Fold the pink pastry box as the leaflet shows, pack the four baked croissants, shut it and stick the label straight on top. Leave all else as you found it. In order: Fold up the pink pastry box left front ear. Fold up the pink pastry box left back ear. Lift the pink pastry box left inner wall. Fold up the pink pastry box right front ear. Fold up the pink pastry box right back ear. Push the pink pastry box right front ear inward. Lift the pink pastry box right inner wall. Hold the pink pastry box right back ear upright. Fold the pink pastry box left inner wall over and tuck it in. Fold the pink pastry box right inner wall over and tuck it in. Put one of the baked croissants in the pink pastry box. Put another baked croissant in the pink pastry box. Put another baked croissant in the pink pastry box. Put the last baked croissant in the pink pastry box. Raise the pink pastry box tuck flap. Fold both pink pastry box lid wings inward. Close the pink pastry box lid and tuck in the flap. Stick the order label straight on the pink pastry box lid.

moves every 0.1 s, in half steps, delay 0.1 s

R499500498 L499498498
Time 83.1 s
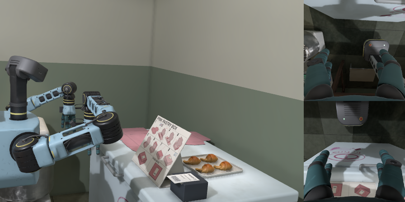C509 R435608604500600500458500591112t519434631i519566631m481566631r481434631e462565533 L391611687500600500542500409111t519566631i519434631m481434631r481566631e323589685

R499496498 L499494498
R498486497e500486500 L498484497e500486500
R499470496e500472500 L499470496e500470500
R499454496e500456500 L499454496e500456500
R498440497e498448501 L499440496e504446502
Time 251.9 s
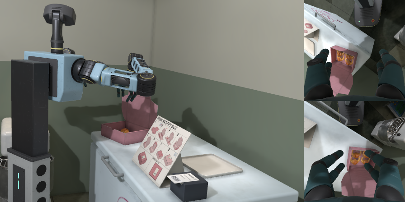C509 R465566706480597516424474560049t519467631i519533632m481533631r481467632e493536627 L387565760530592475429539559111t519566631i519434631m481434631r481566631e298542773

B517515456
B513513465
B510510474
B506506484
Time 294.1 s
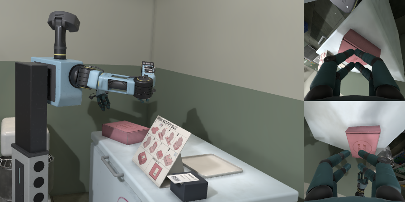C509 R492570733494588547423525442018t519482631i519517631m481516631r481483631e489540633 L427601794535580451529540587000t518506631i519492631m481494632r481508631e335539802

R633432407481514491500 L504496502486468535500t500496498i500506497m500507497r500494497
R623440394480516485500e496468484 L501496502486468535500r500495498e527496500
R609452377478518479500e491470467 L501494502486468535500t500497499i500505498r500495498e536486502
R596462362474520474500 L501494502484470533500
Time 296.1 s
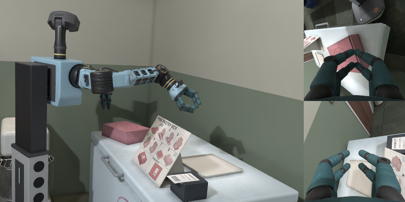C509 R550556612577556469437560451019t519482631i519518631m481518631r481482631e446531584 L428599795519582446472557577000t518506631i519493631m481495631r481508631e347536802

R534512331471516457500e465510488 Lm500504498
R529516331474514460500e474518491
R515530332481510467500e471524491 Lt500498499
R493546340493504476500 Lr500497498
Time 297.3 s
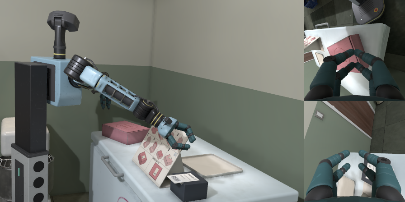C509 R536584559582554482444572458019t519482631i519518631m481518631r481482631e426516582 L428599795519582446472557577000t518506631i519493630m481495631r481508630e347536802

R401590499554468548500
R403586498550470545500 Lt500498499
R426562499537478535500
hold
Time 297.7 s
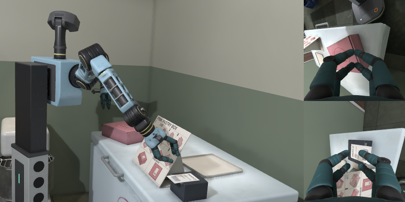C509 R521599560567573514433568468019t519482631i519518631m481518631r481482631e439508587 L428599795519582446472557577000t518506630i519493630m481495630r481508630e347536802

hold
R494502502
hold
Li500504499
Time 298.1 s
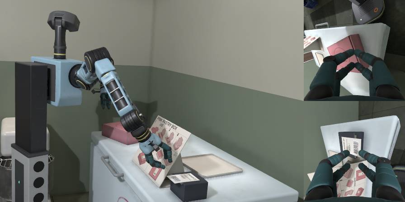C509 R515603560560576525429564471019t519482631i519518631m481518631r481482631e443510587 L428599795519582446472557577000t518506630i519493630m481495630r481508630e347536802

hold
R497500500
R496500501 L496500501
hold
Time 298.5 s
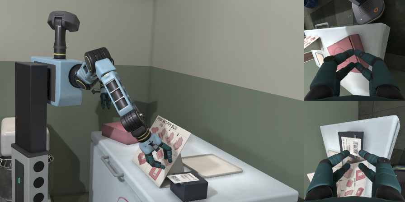C509 R515603560559577525429564471019t519482631i519518631m481518631r481482631e443510588 L428599795519582446472557577000t518506630i519493630m481495630r481508630e347536802

hold
hold
hold
R496526498507500483500 L497498500
R496552498516500464500
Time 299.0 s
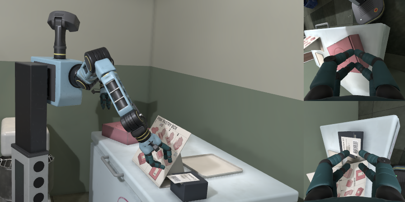C509 R515603561559577524429564471019t519482631i519518631m481518631r481482631e442510587 L428599795519582446472557577000t518506630i519493630m481495630r481508630e347536802

R496574498521500450500e459622456
R499580498523500446500e463644465
R508572504522500448500e458656479 Le501502502
R517562510518500450500e441674493
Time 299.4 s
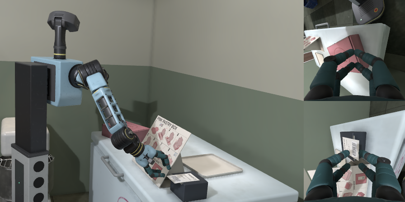C509 R515613560575559532446581478019t519482631i519518631m481518631r481482631e437526581 L428599795519582446472557577000t518506630i519493630m481495630r481508630e346536802

R524552517517500458500e449666512
R530540521513502471500e475632520
R535526522510502483500e501588522
R538512519e518544514
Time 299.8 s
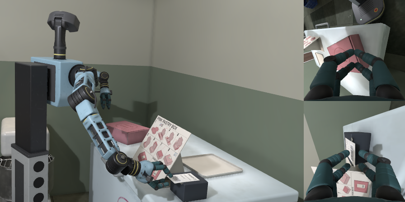C509 R520622562587533537469594487019t519482631i519518631m481518631r481482631e429556583 L428599795519582446472557577000t518506630i519493630m481495630r481508630e347536802

R533502516e516520508
hold
hold
R500496500
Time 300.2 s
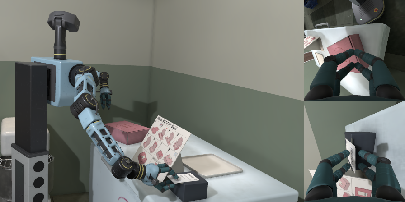C509 R525623565588531537471595489019t519482631i519518631m481518631r481482631e431558584 L428599795519582446472557577000t518506630i519493630m481495630r481508630e347536802

hold
Li500503499
hold
hold
Rt500505500i500495500m500495500r500504500
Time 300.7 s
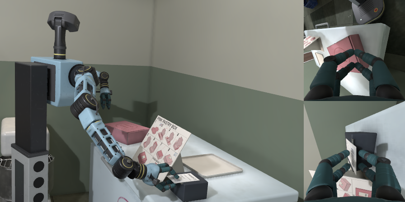C509 R525623565588531537471595489019t519482631i519518631m481518631r481482631e431558584 L428599795519582446472557577000t518506630i519493631m481495630r481508630e347536802

hold
Rt500506500i500495500m500495500r500504500
Rt500506500i500495500m500495500r500504500
Rt500505500i500495500m500495500r500504500
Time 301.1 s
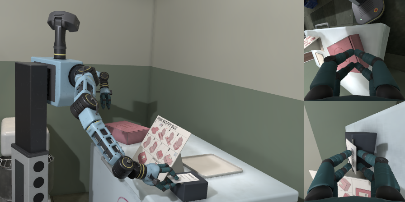C509 R525623565588531537471595489008t519488631i519512631m481513631r481486631e431558584 L428599795519582446472557577000t518506630i519493631m481495630r481508630e347536802

Rt500506500i500495500m500495500r500504500
Rt500506500i500495500m500495500r500504500
Ri500495500m500495500r500504501
Rt500500499m500496500r500504501
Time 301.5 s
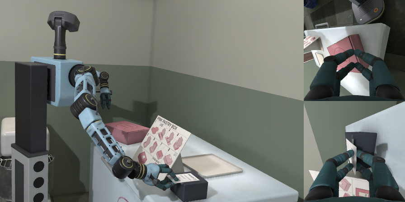C509 R525622565588531537471595489000t519493632i519508632m481507631r481490631e431558584 L428599795519582446472557577000t518506630i519493631m481495630r481508630e347536802

Ri500499500m500499500r500505500
Rt500505498i500495498m500495498r500503498
Rt500510496i500490495m500490495r500508495
R494494499t500514494i500484491m500483491r500514492
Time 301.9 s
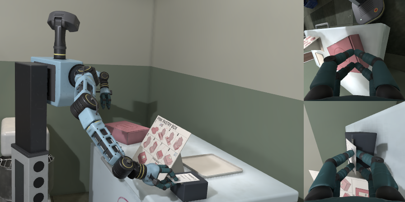C509 R525623565588531537471595489000t519493631i519507632m481506632r481492631e431558584 L428599795519582446472557577000t518506630i519493631m481495630r481508630e347536802

R490488497i500483491m500483491r500515492
R487480495498500501500r500514493
R480476492498500504500t500512495
R480468492496500505500
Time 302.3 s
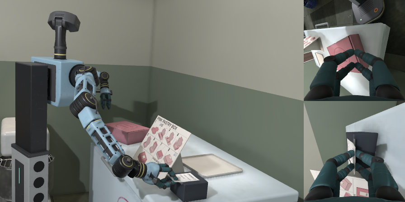C509 R524620564588532536470595488000t519495631i519506631m481505631r481493630e429555582 L428599795519582446472557577000t518506630i519493631m481495630r481508630e347536802

R484462494497500507500
R489454498497500507500
R492444499497500507500
R496430498495500511500
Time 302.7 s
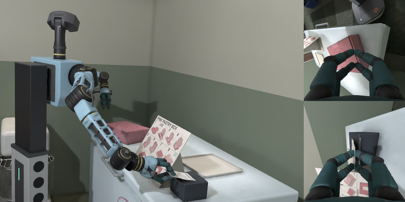C509 R522614563586536535466593486000t519495631i519506631m481505631r481493630e426547580 L428599795519582446472557577000t518506630i519493631m481495630r481508630e347536802

R500414500493500515500
R518402502493500515500
R546392506495502511500
R577388511497502502500
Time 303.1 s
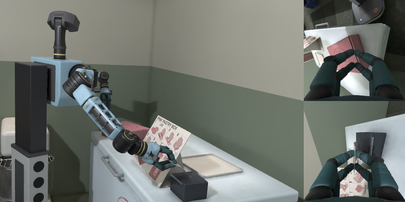C509 R523601563583544534460590483000t519495631i519506631m481505631r481493630e425536579 L428599795519582446472557577000t518506630i519493631m481495630r481508630e347536802

R598386513499504496500
R607388522501504492500
R607388532505504489500
R599392552506502488500
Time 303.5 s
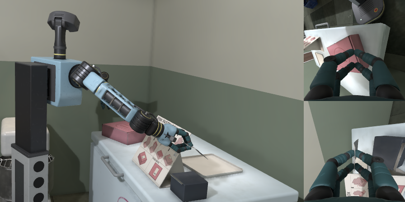C509 R539583565584544532460590483000t519495631i519506631m481505631r481493630e432525581 L428599795519582446472557577000t518506630i519493631m481495630r481508630e347536802

R586398576509500489500e539464516
R571408602511498492500
R553422622514494492500
R537434638515492494500
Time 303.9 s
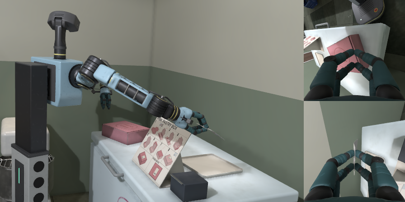C509 R554567578586538534464592488000t519495631i519506631m481505631r481493630e439519583 L428599795519582446472557577000t518506630i519493631m481495630r481508630e347536802

R525444645515490494500
R515454652514490495500
R506464656513492493500
R498472659508492494500
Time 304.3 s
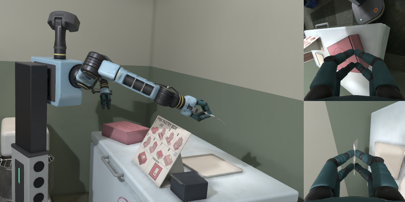C509 R559558602585533541467594494000t519495631i519506631m481505631r481493630e440515585 L428599795519582446472557577000t518506630i519493631m481495630r481508630e347536802

R491480659505492494500
R485490658503494493500
R481498659499496491500
R475506658495496489500
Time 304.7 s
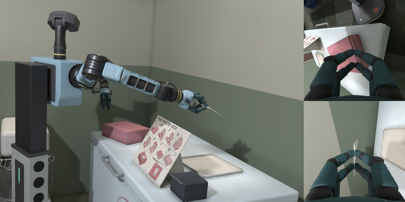C509 R559556628585529544470595495000t519495631i519506631m481505631r481493630e440517584 L428599795519582446472557577000t518506630i519493631m481495630r481508630e347536802

R469514660490498490500
R465520658487498489500
R463524657487500489500e567562521
R461524656486502488500e581552533
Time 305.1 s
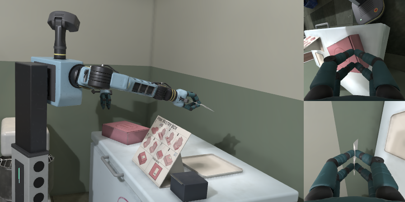C509 R554559654586527544476596490000t519495631i519506631m481505631r481493630e446527584 L428599795519582446472557577000t518506630i519493631m481495630r481508630e346536802

R461524656486502488500e594542548
R460524654485502489500 Lr500497499
R460528654485502489500
R458528654485500489500
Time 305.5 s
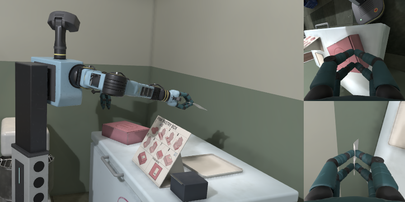C509 R549563679588524541482597482000t519495631i519506631m481505631r481493630e460534591 L428599795519582446472557577000t518506630i519493631m481495630r481508630e346536802

R452530650486500490500 Li500504498
R443532647487498492500
R431534641491498494500
R417536631492494496500
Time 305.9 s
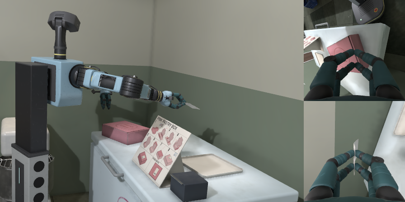C509 R540569707589523539487596473000t519495631i519506631m481505631r481493630e480540612 L428599795519582446472557577000t518506630i519493630m481495630r481508630e346536802

R401538620494492499500e550530614
R388540605498490504500e537526604
R377542593502488506500e528524598
R371542580504486509500
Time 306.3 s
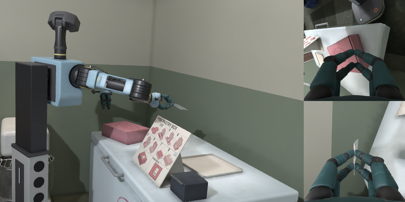C509 R526575724588524542488595471000t519495631i519506631m481505631r481493630e486543625 L428599795519582446472557577000t518506630i519493630m481495630r481508630e346536802

R364544571505484511500
R361544563505482511500
R358544560507482513500
R357542558507484513500i500483491
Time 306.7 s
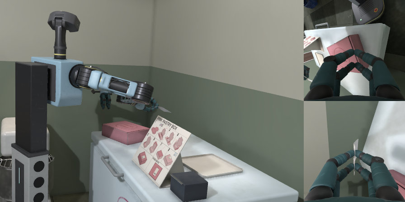C509 R504582736582527550485595472000t519495631i519506631m481505631r481493630e489549639 L428599795519582446472557577000t518506630i519493630m481495630r481508630e346536802

R357542558507484513500 Li500503499
R357544558505482514500
R358544560505482514500e470548598
R360544559508482514500e461548597
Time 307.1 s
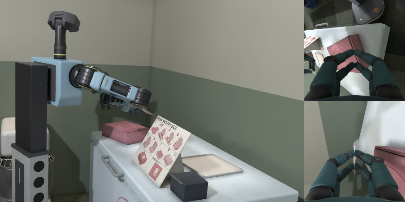C509 R478591748574532559480595474000t519495631i519506631m481505631r481493630e486559658 L428599796519582446472557577000t518506630i519493630m481495630r481508630e346536802

R357544558508482514500
R382536548507486513500
R424522528503490508500
hold
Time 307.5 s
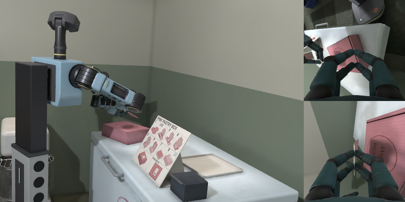C509 R459596756568534565476594476000t519495631i519506631m481505631r481493630e480565670 L428599796519582446472557577000t518506630i519493630m481495630r481508630e346536802

hold
hold
hold
hold
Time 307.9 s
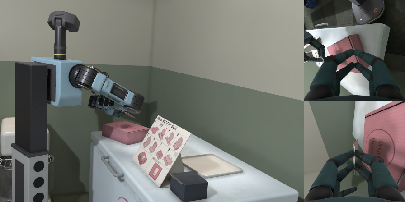C509 R457597757566534566476594476000t519495631i519506631m481505631r481493630e478567672 L428599796519582446472557577000t518506630i519493630m481495630r481508630e346536802

hold
hold
R502498496
hold
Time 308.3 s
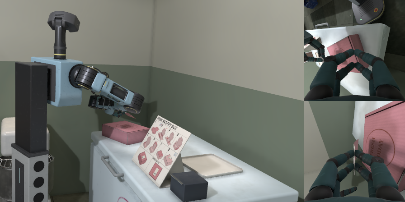C509 R457597757566534567476594476000t519495631i519506631m481505631r481493630e478567672 L428599796519582446472557577000t518506630i519493630m481495630r481508630e346536802

hold
hold
hold
R503512500500502500500 L542502490495484496500
R507526503 L584504484491468494500
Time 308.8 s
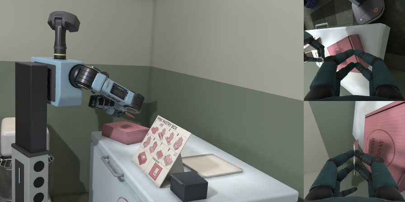C509 R457597757566534567476594476000t519495631i519506631m481505631r481493630e478567672 L428599796519582446472557577000t518506630i519493630m481495630r481508630e346536802

R508536504499502498500 L621506477487456489500
R510536503499502498500 L632508474487450489500e567520487
R506534501 L635506472486448488500e570516484
R503530500500502500500 L632508472486450488500
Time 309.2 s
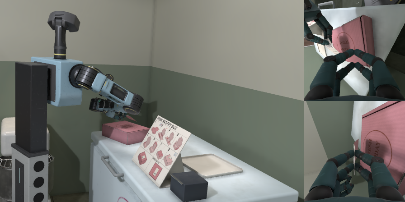C509 R459602758568534565476594476000t519495631i519506631m481505631r481493630e477568672 L447601793535577447458564565000t518506630i519493630m481495630r481508630e354539800

R502526499 L628516462486456488500
R502522499 L621528453485464486500
R500520497 L609546436485474486500
R499522498498500501500 L592556426487486485500
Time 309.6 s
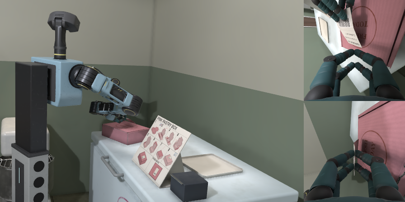C509 R459607758568534565476594476000t519495631i519506631m481505631r481493630e476570672 L468604787552570451449571548000t518506630i519493630m481495630r481508630e366543796

R497522495491500509500 L567554432
R494524495484500516500 L545542446e540534466
R493520493479500522500 L527534459499498496500e531520475
R494516495477500524500 L520530466
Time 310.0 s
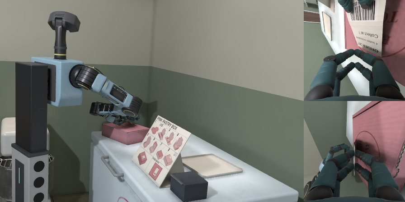C509 R459611758566541563471591471000t519495631i519506631m481505631r481493630e476571672 L479612777557565450451576542000t518506630i519493630m481495630r481508630e375552790

R497510495481500518500 L510530476
L503532483
R499502498 L499532491r500496499
L495532493
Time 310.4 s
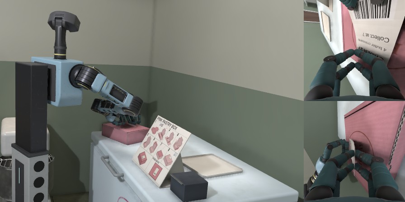C509 R458613757562553558462585463000t519495631i519506631m481505631r481493630e476570671 L481618773558564450452577542000t518506630i519493630m481495630r481508630e378555787

hold
L495516496t500498499i500506498m500506498r500496498
Lt500495497i500512494m500513494r500491495
Lt500491494i500520488m500520488r500484490
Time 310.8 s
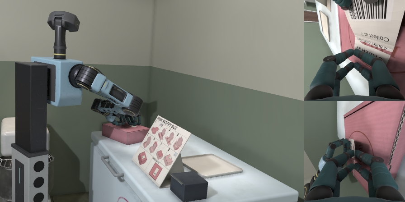C509 R458613758562553558462585462000t519495631i519506631m481505631r481493630e476570671 L481619773558565450451576543000t518504630i519492631m481493631r481505630e379556786

Lt500489494i500522488m500522487r500482490
Lm500522487r500482490
Rt500506498i500491496m500492496r500507497
Rt500501500i500501500m500501500r500501500 Lt500489494m500522487
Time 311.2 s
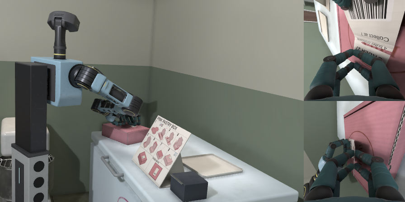C509 R458614758562553558462585462000t519495631i519506631m481505631r481493630e476570671 L481619773557566451451576543000t518503629i519493630m481494630r481504629e379556786

Rt500498500i500502500m500502500r500498500 Li500522488m500523487r500482490
Rt500496500i500504500m500504500r500496500
R500498500t500489499i500509499m500509499r500489499
Ri500510499m500510499r500490500 Lr500481490
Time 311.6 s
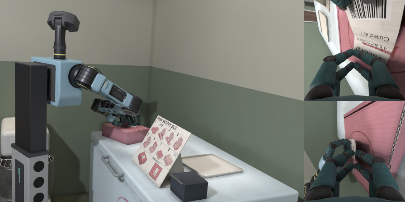C509 R458613757562553558462585463001t519492632i519509632m481508631r481491631e476570671 L481619773557566451451576543000t518503629i519493630m481494631r481504629e379556786

Rt500494500i500509499m500507500r500495501 Lt500488494i500523488m500524487
Rt500498500i500506499r500499501
hold
hold
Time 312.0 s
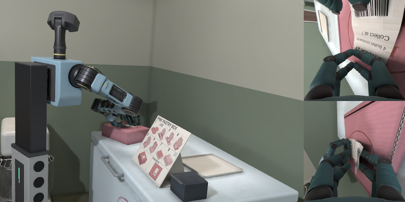C509 R458613758562553558462585463020t519484631i519520631m481516631r481484631e476570671 L481619773557565451451576543000t518502629i519492631m481494631r481504630e379556786

Ri500499500 Lt500489494
R500498497
Ri500497500
R502498499
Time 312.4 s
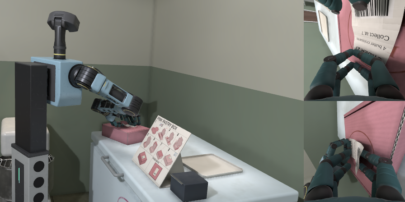C509 R458613758562553558462585463020t519484631i519520631m481517631r481484631e476570671 L481619773558565451451576543000t518502629i519492631m481494631r481504630e379556786

R495498493i500497500 Li500523487m500524486r500482489
R483498483 Lt500490494i500522487m500523486r500483489
R472500471i500497500 Li500521487
R465500461i500496499 Lt500491493m500522486r500484489
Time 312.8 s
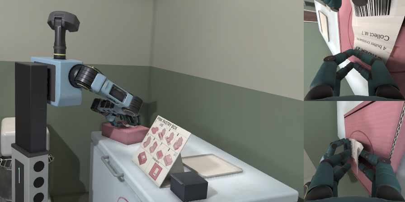C509 R457613757561553558462585463019t519484631i519519632m481517631r481484631e476570671 L481619773557565451451576543000t518502629i519492631m481494631r481504629e379556786

R464498457497500502500 Li500520487r500485489
R465496451495500506500 Lt500494495i500516491m500517489r500489492
R490498445488500511500 Lt500494497i500513493m500516491r500490494
R537498439481498518500 Lt500489495i500519489m500522487r500484490
